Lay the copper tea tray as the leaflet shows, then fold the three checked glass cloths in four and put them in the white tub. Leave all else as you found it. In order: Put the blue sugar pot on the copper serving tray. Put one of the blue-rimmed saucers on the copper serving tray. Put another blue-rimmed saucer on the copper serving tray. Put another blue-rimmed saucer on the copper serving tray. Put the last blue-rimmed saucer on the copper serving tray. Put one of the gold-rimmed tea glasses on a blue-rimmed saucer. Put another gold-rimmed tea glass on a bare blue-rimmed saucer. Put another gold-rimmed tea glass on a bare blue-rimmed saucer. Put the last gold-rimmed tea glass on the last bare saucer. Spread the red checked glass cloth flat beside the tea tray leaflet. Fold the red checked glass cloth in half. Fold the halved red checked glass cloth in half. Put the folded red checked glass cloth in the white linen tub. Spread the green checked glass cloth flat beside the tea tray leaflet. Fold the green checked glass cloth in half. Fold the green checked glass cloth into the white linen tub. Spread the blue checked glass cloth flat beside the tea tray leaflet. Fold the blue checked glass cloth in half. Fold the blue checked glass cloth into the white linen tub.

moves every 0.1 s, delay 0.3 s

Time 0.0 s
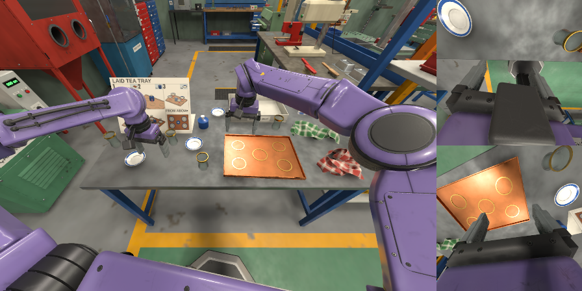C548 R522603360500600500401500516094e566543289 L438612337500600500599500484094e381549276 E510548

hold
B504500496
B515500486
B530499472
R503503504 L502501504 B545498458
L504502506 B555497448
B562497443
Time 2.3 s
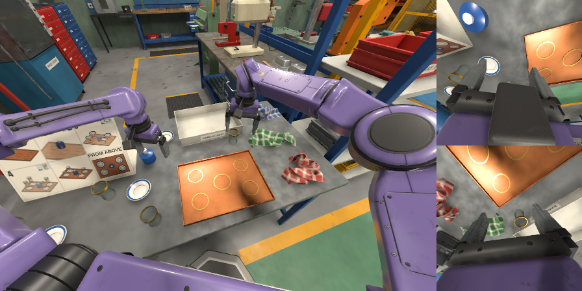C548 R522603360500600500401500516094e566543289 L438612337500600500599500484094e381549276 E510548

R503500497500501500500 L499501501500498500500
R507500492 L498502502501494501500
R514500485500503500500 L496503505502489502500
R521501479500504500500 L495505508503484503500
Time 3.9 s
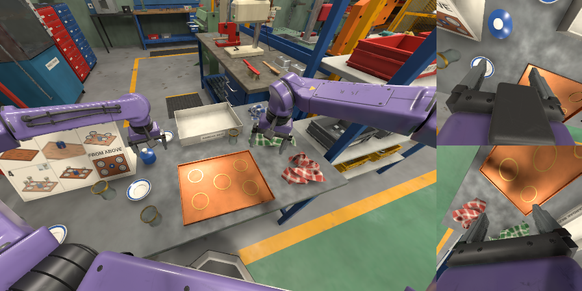C548 R544604337500600500405500532094e595535274 L431618346487599507589508546094e386543279 E510548

R532501467500506500500 L490508511505475504500
R532502467499506500500 L491507511505475504500
R532502467499506500500 L490508511505475504500
R532502467499507500500 L491508511505474504500
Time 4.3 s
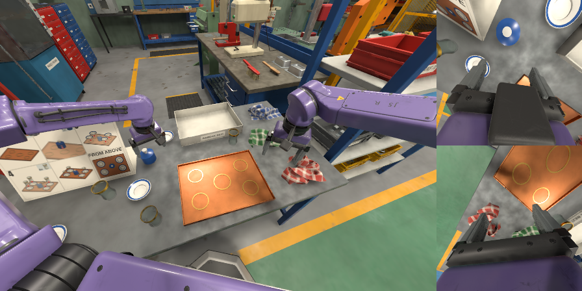C548 R554605327500600500408499539094e605534264 L428620349480598508573510568094e390540282 E510548

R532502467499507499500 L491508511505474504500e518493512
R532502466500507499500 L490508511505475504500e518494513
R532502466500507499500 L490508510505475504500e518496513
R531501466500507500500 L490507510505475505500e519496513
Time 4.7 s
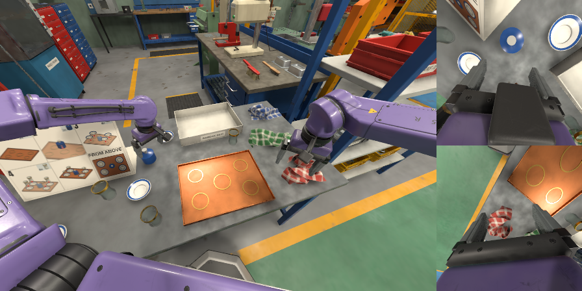C548 R564605318499600500411499545094e614536254 L425623353474596506552509585094e395537285 E510548

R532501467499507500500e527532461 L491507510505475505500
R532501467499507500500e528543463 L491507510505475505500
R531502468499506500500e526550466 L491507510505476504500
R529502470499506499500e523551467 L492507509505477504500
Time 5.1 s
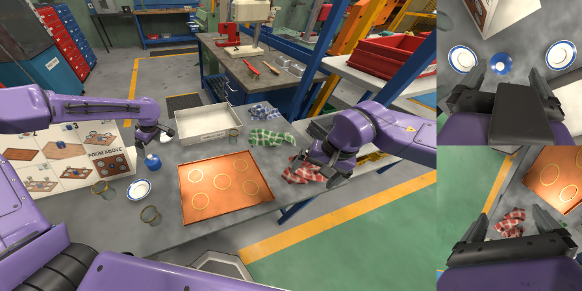C548 R574606308500600501414499551094e622540242 L422625356469595503528506596094e401535289 E510548

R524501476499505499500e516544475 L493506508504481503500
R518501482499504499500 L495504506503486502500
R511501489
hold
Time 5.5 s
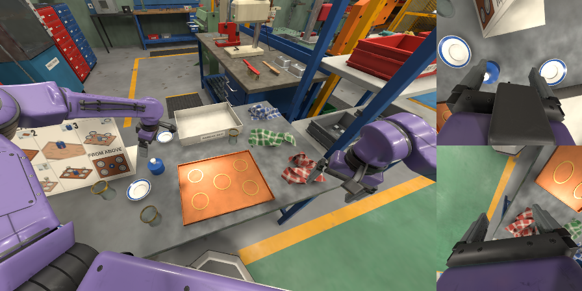C548 R582606298499600500417499556094e630554231 L419627359464593499503502600094e406535293 E510548

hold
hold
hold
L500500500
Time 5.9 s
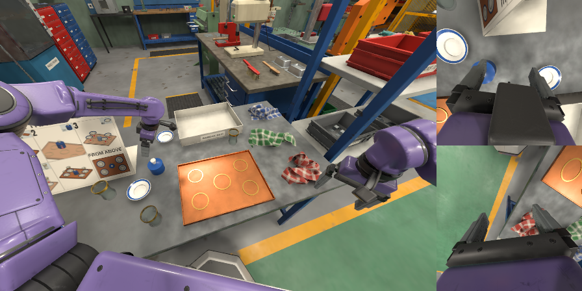C548 R586607295500600500419500559094e633562226 L419628360463593497494500600094e409535295 E510548

hold
L501499496
L503497491
L506495483500501499500
L509495477499503497500
L510496476499507494500
L511499478498511490500e473501481
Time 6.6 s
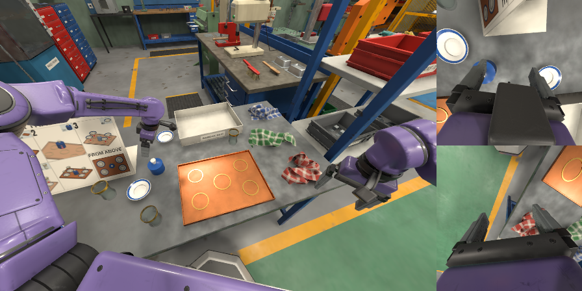C548 R586607295500600500419500559094e633562226 L419628359463593498494500600094e409535294 E510548

L510502482498515487500e466508480
L510504485497517485500e462515481
L510505486497518483500
L510505487497519483500
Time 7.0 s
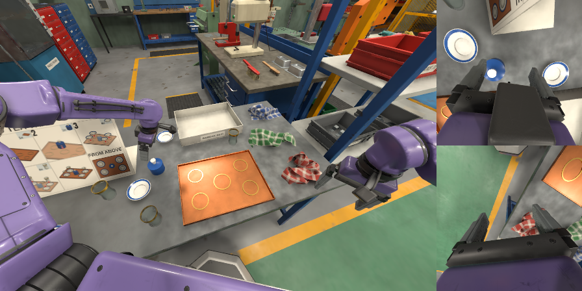C548 R586607295500600500419500559094e633562226 L421627353467594499499501600094e405532290 E510548

L510505487497518483500
L509505488498517485500
L507503490498514487500
L506503493499511490500
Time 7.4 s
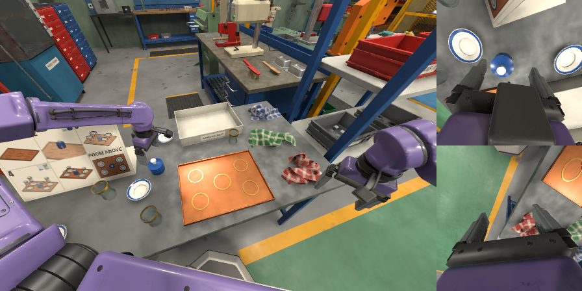C548 R586607295500600500419500559094e633563226 L425628348483599501517502598094e394537284 E510548

hold
L502501498
L501500499
hold
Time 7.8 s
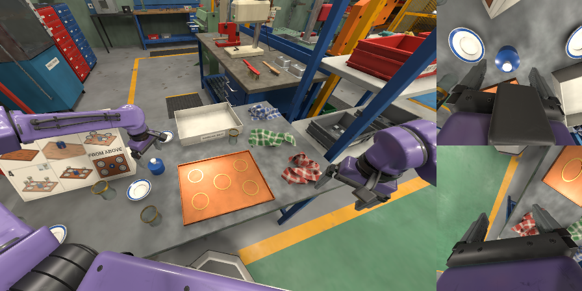C548 R586607295500600500419500559094e633563226 L427629345497600501533500594094e386543279 E510548

hold
L500503499499500500497
L500508500499500500493e499505503
L500516500
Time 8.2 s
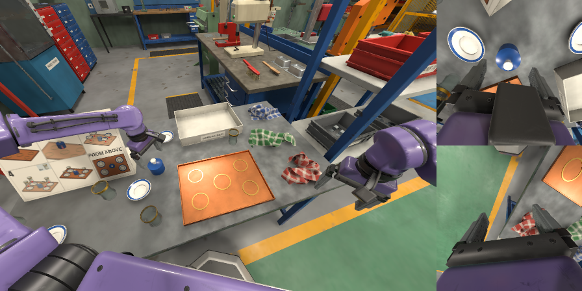C548 R586607295500600500419500559094e633563226 L428630344500600500536500593094e385545278 E510548

L500523500500500500497
L500530499
L501533499
L501534499e502511511
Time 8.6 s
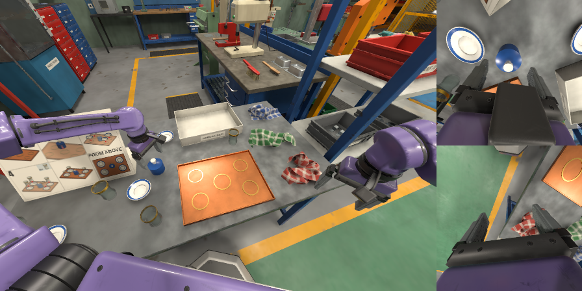C548 R586607295500600500419500559094e633563226 L428632344500600500536500593084e385545279 E510548

L500533499e502512511
L500527500
L500520500
L500512500
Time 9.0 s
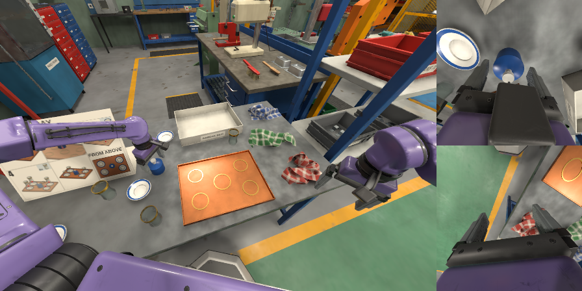C548 R586607295500600500419500559094e633563226 L428640344500600500536500593084e386548282 E510548

hold
hold
hold
hold
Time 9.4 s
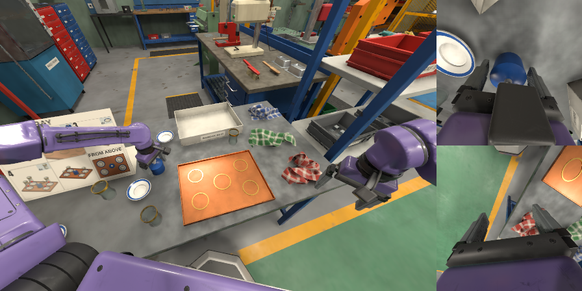C548 R586607295500600500419500559094e633562226 L428648344500600500536500593084e386550285 E510548

L500500500500500500496
hold
L500500500500500500496
hold
L500500500500500500496
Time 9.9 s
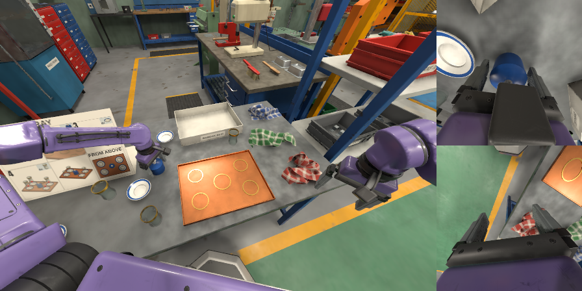C548 R586607295500600500419500559094e633562226 L428648344500600500536500593080e386550285 E510548

hold
L500500499500500500496
hold
L500500500500500500496
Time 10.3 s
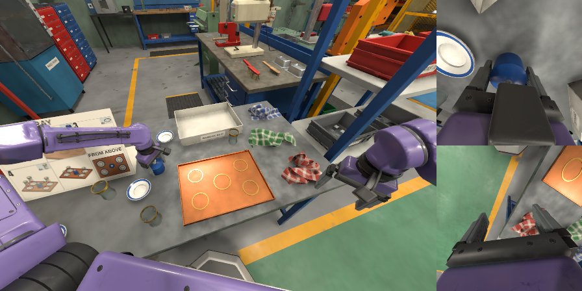C548 R586607295500600500419500559094e633562226 L428648344500600500536500593072e386550285 E510548

hold
L500500500500500500496
hold
L500500500500500500496
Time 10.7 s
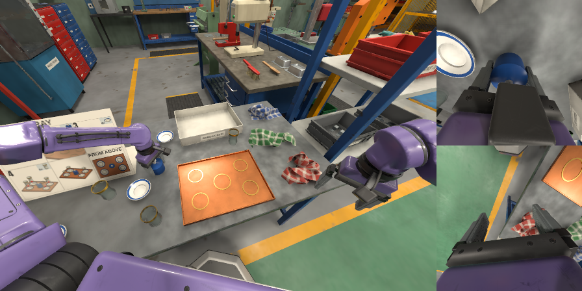C548 R586607295500600500419500559094e633562226 L428648344500600500536500593066e386550285 E510548

L500500500500500500505
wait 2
L500495500
L500489500
L501478500
L504469499500501500500e497491490
L512466497500503500500e500489492
L523469495500506500500e505487498
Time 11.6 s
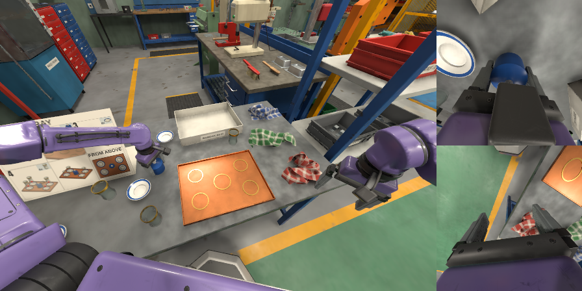C548 R586607295500600500419500559094e633562226 L428647344500600500536500593066e386550285 E510548

L538477492500509500500e515484507
L553486489500513500500e523483516
L564493487500515500500e531484523
L570497485500517500500e536485527
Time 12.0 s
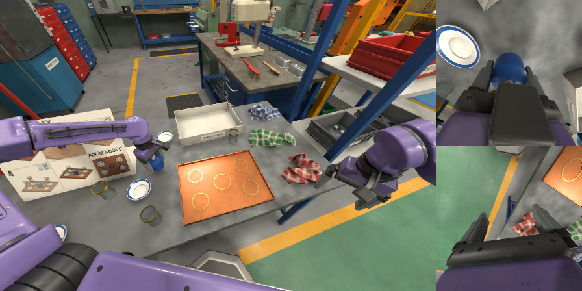C548 R586607295500600500419500559094e633562226 L430639344500600500538500593066e386547282 E510548

L572499484500518500500e541487529
L573499484500518499500e544489529
L574500483500518499500e547491528
L574500484500518499500e549493527
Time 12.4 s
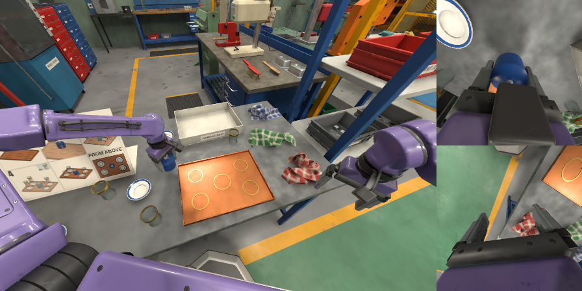C548 R586607295500600500419500559094e633562226 L447635340499600500550500586066e394542288 E510548

L574500484500518499500e552495525
L573500484500518499500e553498523
L570503484500516499500e553501521
L565506485500514499500e551505519
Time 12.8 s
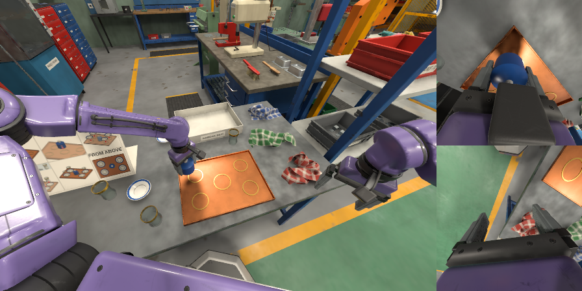C548 R586607295500600500419500559094e633562226 L468635336499600500565500576066e407539297 E510548

L557511487500512499500e547509517
L549514489500509499500
L537514492500506499500
L526511495500504499500
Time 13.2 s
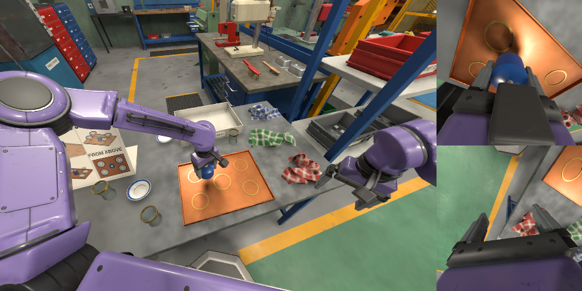C548 R586607295500600500419500559094e633562226 L487636332499600500576501565066e423538303 E510548

L515507497
hold
hold
hold
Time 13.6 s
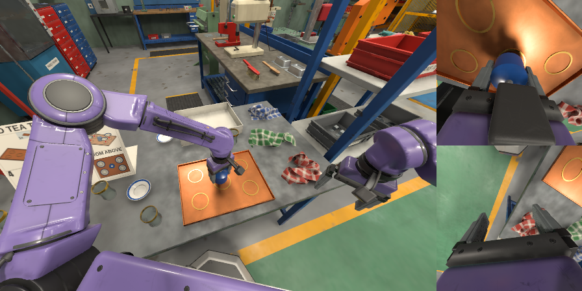C548 R586607295500600500419500559094e633562226 L502640329500600500582500557066e434541307 E510548

hold
L500501500
L500504500
L501507499
L501510499
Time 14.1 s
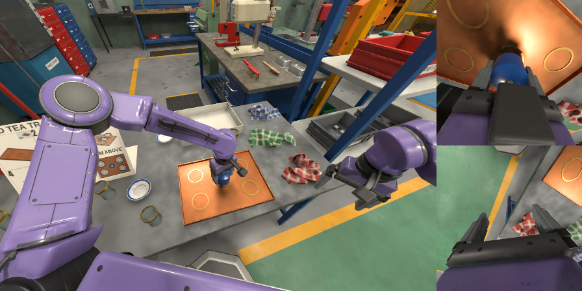C548 R586607295500600500419500559094e633563226 L504641329500600500583500556066e436541308 E510548

L501510499
L501510499
L500509499
L500508499e501506503
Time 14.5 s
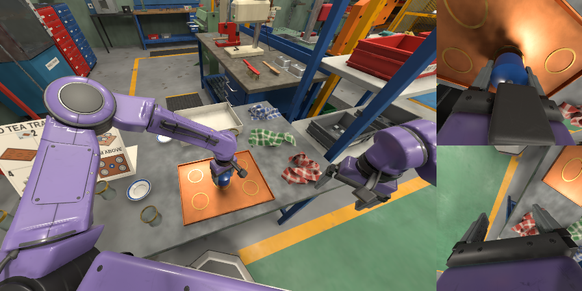C548 R586607295500600500419500559094e633563226 L504643328500600500583500556066e437542308 E510548

L500506500
L500505500
hold
hold
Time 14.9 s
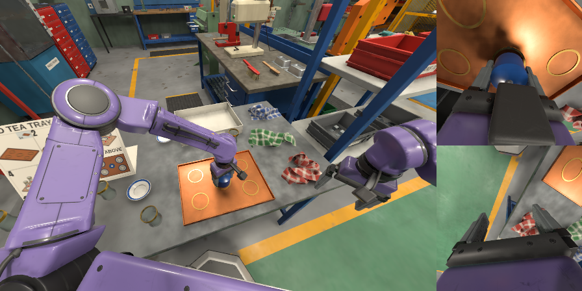C548 R586607295500600500419500559094e633563226 L504646328500600500583500556066e438543309 E510548

hold
hold
L500500500500500500520
hold
hold
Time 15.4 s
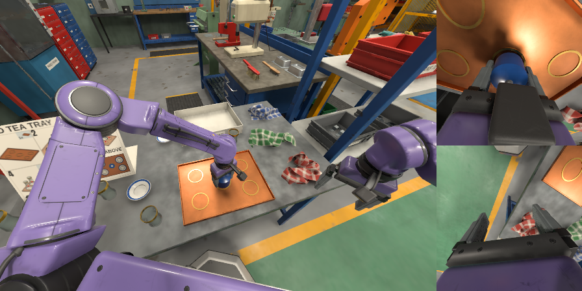C548 R586607295500600500419500559094e633562226 L504647328500600500583500556066e438544309 E510548

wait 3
L500494500
L500488500
L500476500
L499465500e490484491
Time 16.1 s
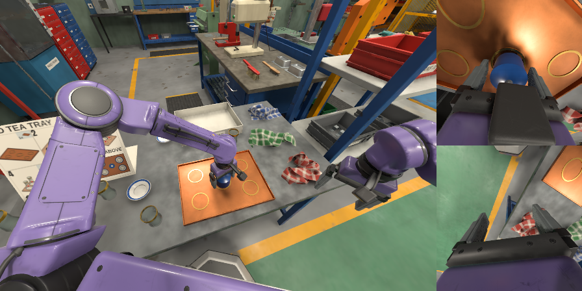C548 R586607295500600500419500559094e633562226 L504647328500600500583500556086e438544309 E510548

L499456499e487481488
L496452499500501500496e484481487
L488457498500502500500e478482486
L477464497500504500496e470486486
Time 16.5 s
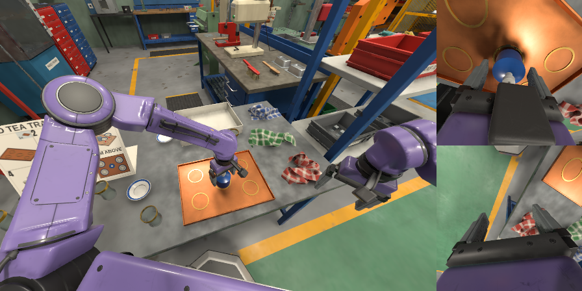C548 R586607295500600500419500559094e633563226 L504640328500600500583500556086e437542308 E510548

L461476496500506500496e458491485
L447486495500508500496e448497483
L437494494500509501496e440503481
L432498494500510501496e436508477
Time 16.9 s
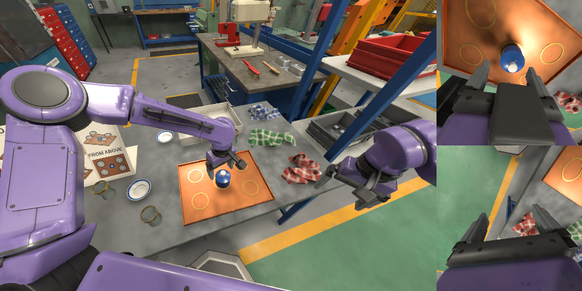C548 R586607295500600500419500559094e633563226 L501628328500600500584499554078e430536304 E510548

L431499493499510501496e435513474
L430500493499510501496e434518469
L429500493499510501496e434522464
L429501493500510501496e435529460
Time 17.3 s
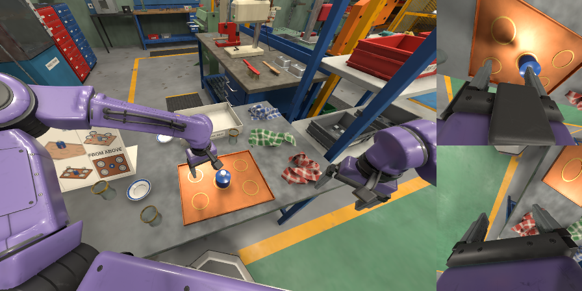C548 R586607295500600500419500559094e633563226 L483625326500600501589499546070e414536298 E510548

L429501493500511501496
L429502492500510501496
L432504492500510501496
L436508492499509501496e452569453
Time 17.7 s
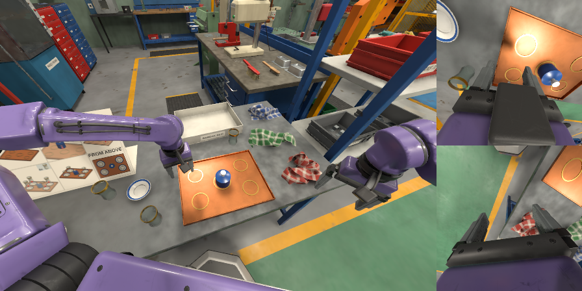C548 R586607295500600500419500559094e633563226 L462625324500600500593499537062e394542288 E510548

L443517493499507501496e462581459
L450525493499505501496
L455532494500502501496
L461533495500501501496
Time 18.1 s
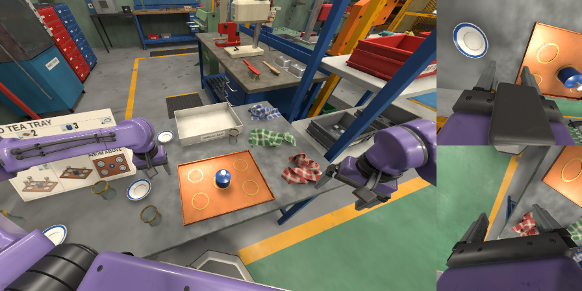C548 R586607295500600500419500559094e633563226 L444625322501600501596499528056e377556273 E510548

L470529495500500501496
L478523496500500502496
L486515498
hold
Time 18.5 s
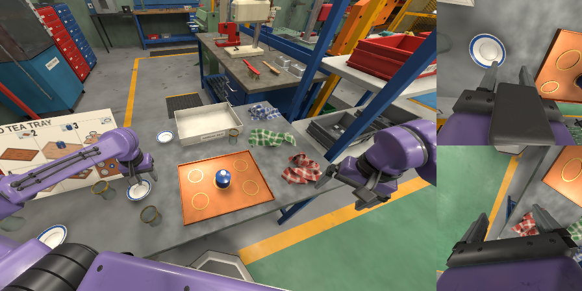C548 R586607295500600500419500559094e633563226 L429634320501600500597499524046e370580262 E510548

hold
hold
hold
L499504500
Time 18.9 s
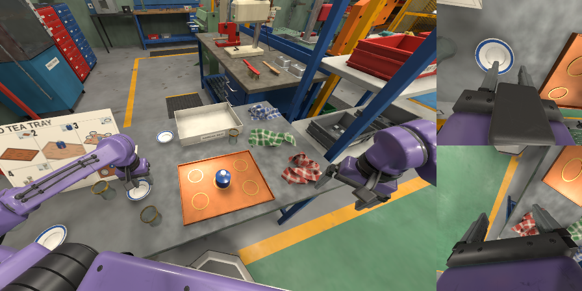C548 R586607295500600500419500559094e633563226 L425639319500600500597500524044e369588257 E510548

L499509501
L499517501
L499522501
L499523501
L499522501
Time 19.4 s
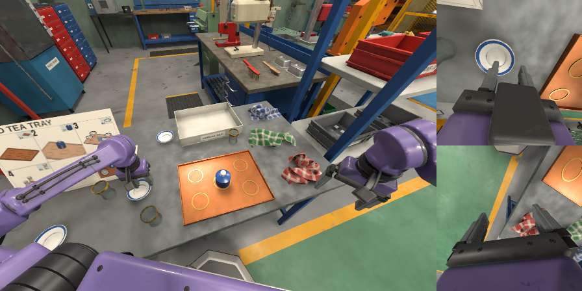C548 R586607295500600500419500559094e633563226 L424640319500600500597500524044e369588256 E510548

L499519501
L499516500
L500513500
L500510500
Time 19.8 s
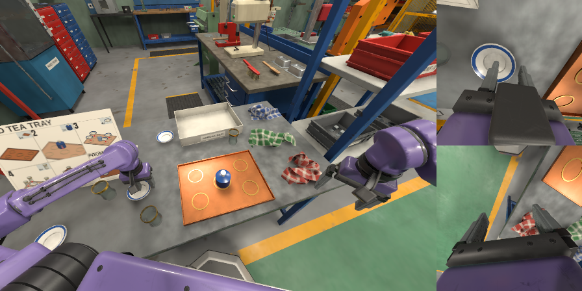C548 R586607295500600500419500559094e633563226 L424647320500600500597500524044e369588257 E510548

hold
L500505500
R500500501
hold
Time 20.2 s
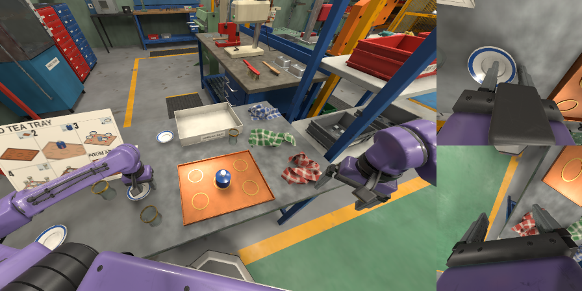C548 R586607295500600500419500559094e633563226 L424651320499600500597501524045e369588257 E510548

hold
L500505500500500498497
hold
L500505500500500498497
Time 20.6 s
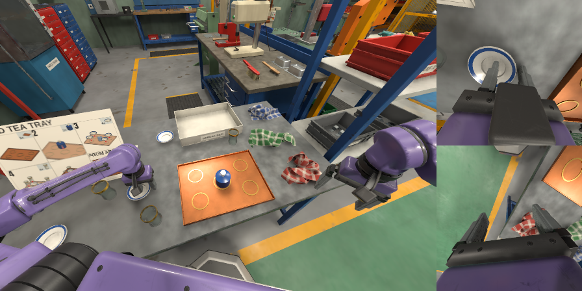C548 R586607295500600500419500559094e633563226 L424651320499600500597501524044e369587258 E510548

hold
L500505500500500499497
hold
L500505500500500499497
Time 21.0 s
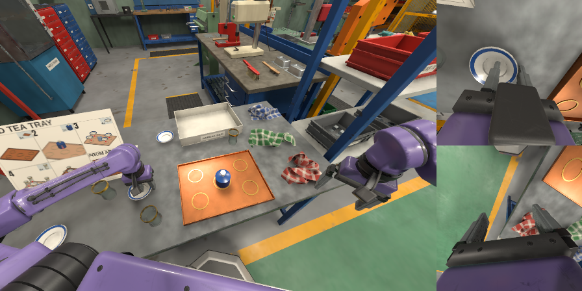C548 R586607295500600500419500559094e633563227 L424651320499600500597501524038e369587258 E510548

hold
L500505500500500499497
L499505500500500499497
L499505500500500499497
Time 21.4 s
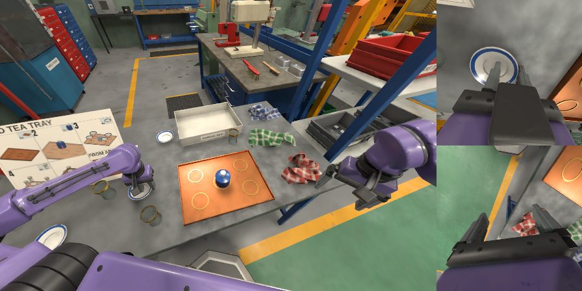C548 R586607295500600500419500559094e633563227 L424650320499600500597501524036e369587258 E510548

L499505500500500499497
L499505500500500499497
hold
L499505500500499499497
hold
L499505500500499499497
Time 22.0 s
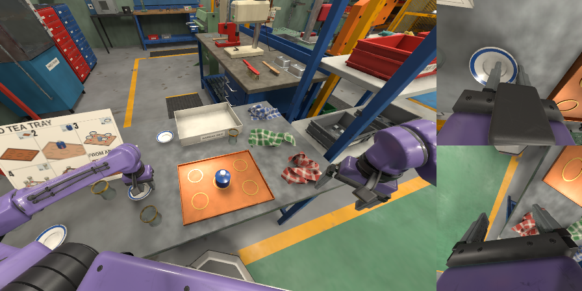C548 R586607295500600500419500559094e633563226 L424650320499600500597501524034e369587258 E510548

L499505500500500499497
hold
L499505500500500499497
L499505500500500499497
L498505500500500499497
hold
L498505500500500499497
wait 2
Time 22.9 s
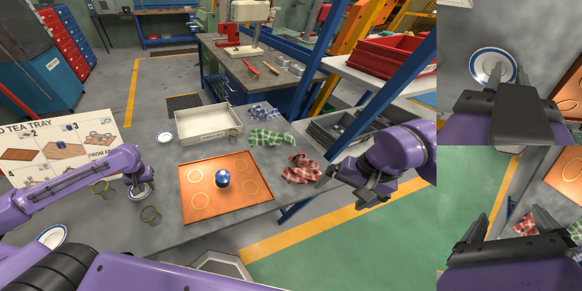C548 R586607295500600500419500559094e633563226 L424650320499600500597501524033e369586258 E510548

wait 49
L498502500
L498498500
L499492500500500499497
L499485499501500499497
L501480499
L501478499501499500497
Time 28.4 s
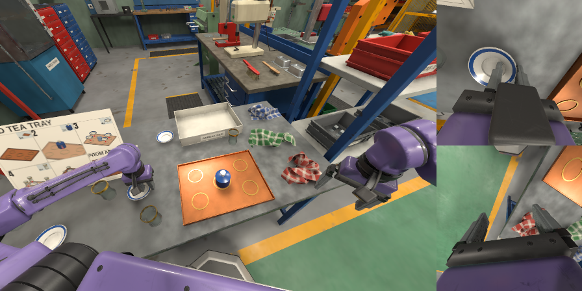C548 R586607295500600500419500559094e633563226 L424650320499600499597501524030e369587258 E510548

L500481500500500500500
L500484500500500500497
hold
L500494500500500500497
